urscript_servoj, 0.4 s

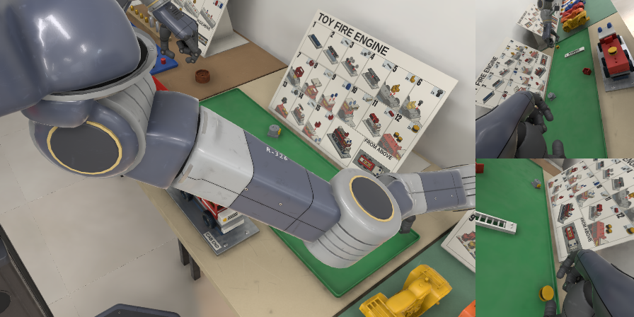R joints 35 63 -87 26 115 -58 -85, 611 -283 35, -1 0 -100, 50 87 0, 23, tips 17 21 106, 17 73 107, 6 44 74, -10 40 66, -21 39 59. L joints 36 29 -7 94 46 -115 -69, 439 290 191, 0 0 -100, -47 88 0, 19, tips 16 -23 106, 17 -71 108, 6 -43 74, -10 -40 66, -21 -39 60. Torso joints 693. Base. Camera -5 -564 748, 43 59 -68, 81 -58 1
servoj([0.6085, 1.0947, -1.5102, 0.4622, 1.9992, -1.0114, -1.4889]) # right
rq_move(195) # right
set_thumb([0.017, 0.021, 0.106]) # right
set_index([0.017, 0.073, 0.107]) # right
set_middle([0.006, 0.044, 0.074]) # right
set_ring([-0.010, 0.040, 0.066]) # right
set_little([-0.021, 0.039, 0.059]) # right
servoj([0.6320, 0.5002, -0.1263, 1.6431, 0.8015, -2.0098, -1.1960]) # left
rq_move(205) # left
set_thumb([0.016, -0.023, 0.106]) # left
set_index([0.017, -0.071, 0.108]) # left
set_middle([0.006, -0.043, 0.074]) # left
set_ring([-0.010, -0.040, 0.066]) # left
set_little([-0.021, -0.039, 0.060]) # left
set_torso([0.693])
set_base([0.000, 0.000, 0.0000])

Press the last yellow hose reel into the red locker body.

servoj([0.5239, 1.0496, -1.4449, 0.3002, 2.0275, -1.0096, -1.6163]) # right
rq_move(212) # right
set_thumb([0.017, 0.026, 0.106]) # right
set_index([0.017, 0.069, 0.107]) # right
set_middle([0.007, 0.044, 0.075]) # right
set_ring([-0.010, 0.041, 0.065]) # right
set_thumb([0.017, -0.023, 0.107]) # left
set_middle([0.006, -0.044, 0.073]) # left
set_ring([-0.010, -0.040, 0.065]) # left
